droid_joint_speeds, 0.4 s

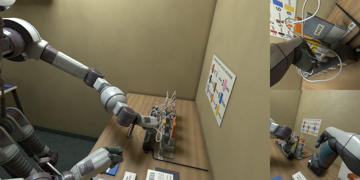R joints 36 89 -59 114 69 22 22, 582 -388 224, 49 52 -70, 76 15 64, 9, tips 24 37 133, 26 79 135, 8 54 93. L joints 69 9 -81 75 -2 -90 55, 798 -31 76, 21 58 -79, -98 8 -19, 0, tips 16 -43 154, 25 -64 155, 9 -56 78. Torso joints 541. Base. Camera 613 -795 718, 9 90 -44, 100 -9 2

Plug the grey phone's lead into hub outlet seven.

[0.00, 0.00, 0.00, 0.00, -0.01, 0.00, 0.01, 0.93, 0.000, 0.000, 0.000, 0.000, 0.000, 0.000, 0.000, 0.000, 0.000, -0.01, -0.02, 0.01, -0.03, -0.03, -0.04, 0.05, 1.00, 0.000, 0.000, 0.000, 0.000, 0.000, 0.000, 0.000, 0.000, 0.000, 0.000, 0.000, 0.000, 0.000]
